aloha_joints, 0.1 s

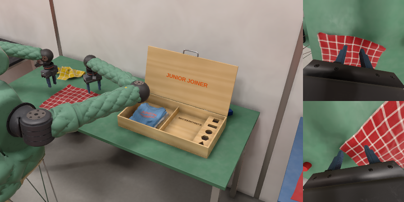R joints 85 22 -90 97 85 -88 12, 760 68 74, 0 0 -100, -90 44 -1, 64. L joints 108 64 -116 122 91 -78 -30, 641 332 97, 0 0 -100, 100 6 0, 38. Torso joints 601. Base. Camera -533 -1178 1172, 70 43 -56, 52 -85 0
[1.888, 1.118, -2.025, 2.134, 1.595, -1.354, -0.528, 0.34, 1.487, 0.378, -1.577, 1.688, 1.475, -1.539, 0.202, 0.58, 0.601, 0.000, 0.000, 0.000]

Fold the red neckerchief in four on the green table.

[1.885, 1.119, -2.026, 2.134, 1.591, -1.352, -0.529, 0.34, 1.494, 0.394, -1.574, 1.740, 1.482, -1.548, 0.107, 0.58, 0.601, 0.000, 0.000, 0.000]
